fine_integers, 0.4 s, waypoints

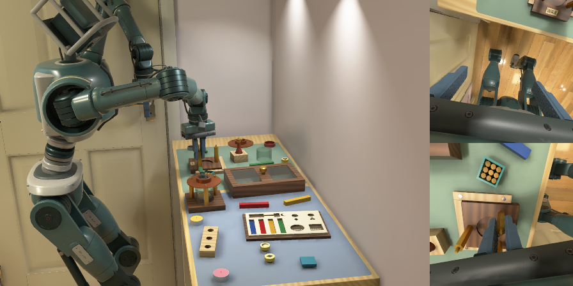R 436 -31 922, 0 0 -100, -96 -28 0, 13. L 264 117 1061, 0 0 -100, 0 -100 0, 110. Base. Camera 281 -1812 1594, 11 94 -33, 99 -13 -3
43649,-3126,92189,25146,-18818,-34,1280,26364,11690,106052,31413,10,19,11000,0,0,0

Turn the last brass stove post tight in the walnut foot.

43636,-3209,92026,25111,-18731,-6,2779,26380,11699,106040,31414,12,10,11000,0,0,0
